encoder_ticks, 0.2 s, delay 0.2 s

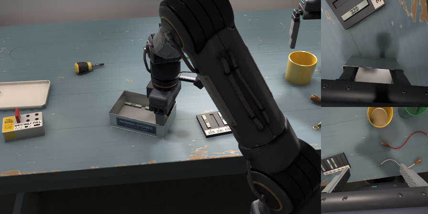R joints -48 36 -12 73 -9 84 39, 435 37 1027, 0 0 -100, 0 -100 0, 110. L joints 39 16 13 108 -28 50 -122, 373 411 838, 0 0 -100, -93 37 0, 64. Torso joints 426. Camera -442 435 1557, 77 -1 -64, -3 -100 -2
1506,2454,1911,2884,1946,3003,2492,110,2493,2235,2196,3272,1727,2620,665,64,426

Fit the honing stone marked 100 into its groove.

1506,2454,1911,2884,1946,3003,2492,110,2488,2241,2197,3264,1726,2625,670,39,426
